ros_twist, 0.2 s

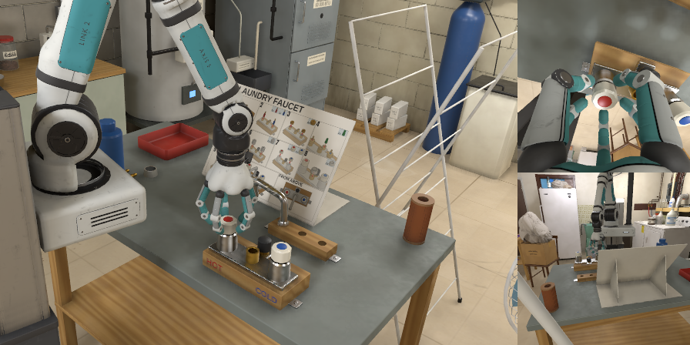R 364 -103 972, 0 0 -100, -42 -91 0, 56, tips 0 -35 147, 35 -11 147, 21 29 147, -22 29 147, -34 -11 146. Base. Camera -242 -914 1609, 58 68 -45, 78 -62 6

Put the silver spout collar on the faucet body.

twist: {linear: {x: 0.003, y: 0.003, z: 0.052}, angular: {x: 0.00, y: 0.00, z: 0.00}}
gripper: {position: 0.056}
thumb: {thumb_x: 0.000, thumb_y: 0.000, thumb_z: 0.000}
index: {index_x: 0.000, index_y: 0.000, index_z: 0.000}
middle: {middle_x: 0.000, middle_y: 0.000, middle_z: 0.000}
ring: {ring_x: 0.000, ring_y: 0.000, ring_z: 0.000}
little: {little_x: 0.000, little_y: 0.000, little_z: 0.000}
cmd_vel: {linear: {x: 0.000, y: 0.000}, angular: {z: 0.00}}
